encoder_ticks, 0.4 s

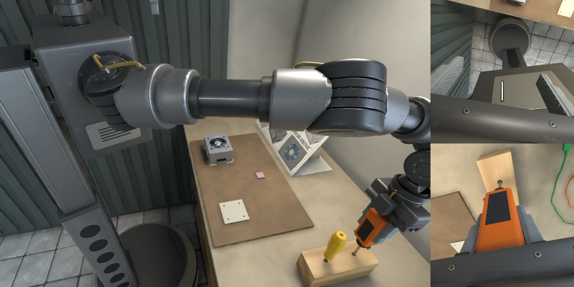R joints 106 50 -143 53 -73 36 -70, 490 -633 194, -16 6 -99, -36 -93 0, 42. L joints 168 14 -105 115 -46 69 -170, 270 59 593, 0 0 -100, -35 -94 0, 110. Torso joints 828. Base. Camera 1 -700 703, 42 66 -62, 85 -53 1
3258,2622,419,2650,1220,2455,1256,42,3964,2205,849,3359,1526,2836,114,110,828,0,0,2048

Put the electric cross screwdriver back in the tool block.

3195,2630,490,2623,1215,2419,1241,30,3966,2206,849,3358,1525,2839,113,110,826,0,0,2048
